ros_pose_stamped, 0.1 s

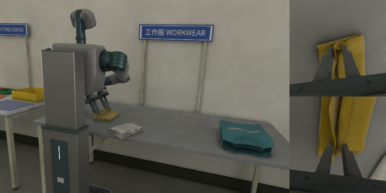R 395 80 843, -2 -47 -88, -3 -88 47, 22. L 570 71 843, -2 -47 -88, -3 -88 47, 22. Base. Camera -1044 -733 1375, 94 26 -22, 28 -96 5
right_pose: {position: {x: 0.3952, y: 0.0795, z: 0.8433}, orientation: {x: 0.970, y: -0.016, z: -0.006, w: 0.242}}
right_gripper: {position: 0.0219}
left_pose: {position: {x: 0.5699, y: 0.0707, z: 0.8432}, orientation: {x: 0.970, y: -0.017, z: -0.007, w: 0.243}}
left_gripper: {position: 0.0222}
base: {forward: 0.0000, left: 0.0000, turn_left: 0.000}

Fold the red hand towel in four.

right_pose: {position: {x: 0.3946, y: 0.0872, z: 0.8450}, orientation: {x: 0.975, y: -0.016, z: -0.005, w: 0.223}}
right_gripper: {position: 0.0248}
left_pose: {position: {x: 0.5700, y: 0.0784, z: 0.8454}, orientation: {x: 0.975, y: -0.018, z: -0.003, w: 0.221}}
left_gripper: {position: 0.0247}
base: {forward: 0.0001, left: 0.0000, turn_left: 0.000}
